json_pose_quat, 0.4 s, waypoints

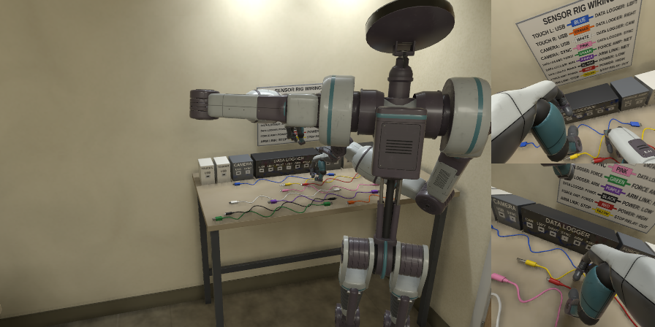R 535 296 31, -12 23 -97, 88 47 0, 8, tips 24 37 133, 26 78 136, 8 54 93. L 532 386 217, 16 -20 -97, -78 -63 0, 11, tips 24 -36 134, 26 -81 135, 8 -54 93. Base. Camera -1293 136 817, 90 26 -36, 27 -96 -2
{"right": {"position": [0.535, 0.296, 0.031], "rotation": [0.113, -0.510, -0.850, -0.067], "gripper": 0.008, "thumb": [0.024, 0.037, 0.133], "index": [0.026, 0.078, 0.136], "middle": [0.008, 0.054, 0.093]}, "left": {"position": [0.532, 0.386, 0.217], "rotation": [0.054, 0.895, -0.427, 0.116], "gripper": 0.011, "thumb": [0.024, -0.036, 0.134], "index": [0.026, -0.081, 0.135], "middle": [0.008, -0.054, 0.093]}, "base": [0.000, 0.000, 0.000]}

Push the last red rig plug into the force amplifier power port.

{"right": {"position": [0.532, 0.306, 0.023], "rotation": [0.118, -0.507, -0.851, -0.067], "thumb": [0.024, 0.037, 0.134]}, "left": {"thumb": [0.024, -0.035, 0.134]}}
